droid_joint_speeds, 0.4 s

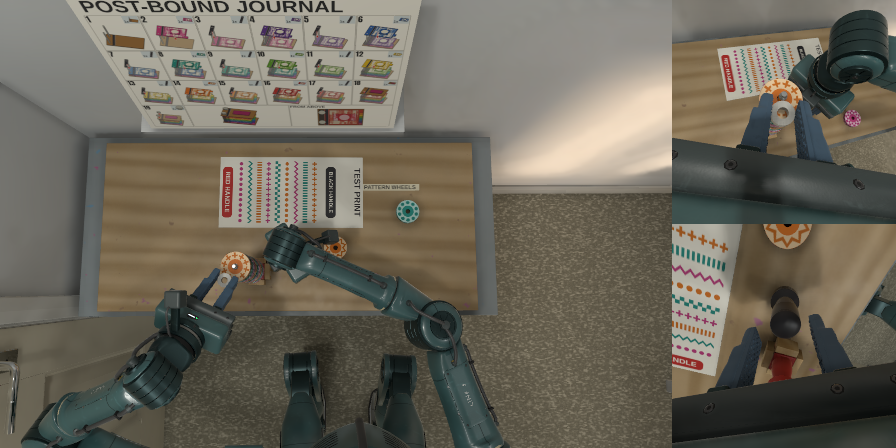R joints 89 -15 -75 52 80 -102 -56, 482 129 117, 0 0 -100, -85 -53 0, 49. L joints 102 68 -56 123 93 -86 -146, 428 233 332, 66 -29 -70, -41 -91 0, 23. Torso joints 253. Base. Camera 411 47 1185, 13 -1 -99, -1 -100 1

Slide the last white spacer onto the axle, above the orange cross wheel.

[-0.08, 0.01, -0.03, 0.05, -0.04, 0.05, 0.03, 0.56, -0.02, -0.12, -0.04, -0.10, -0.09, 0.01, 0.00, 1.00, 0.000, 0.000, 0.000, 0.000]
